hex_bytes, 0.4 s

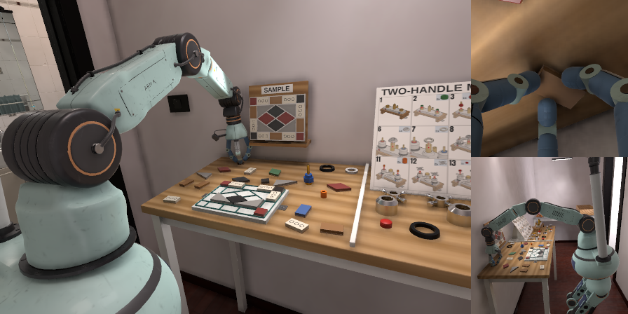R -17 329 1003, 6 100 -2, 6 1 100, 23, tips 0 -18 145, 19 10 146, -17 8 145. Base. Camera 348, -3 30 95, 99 11 0

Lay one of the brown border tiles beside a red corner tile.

800800800800800800B7B8007A280882D8267FE7AF846807800800800
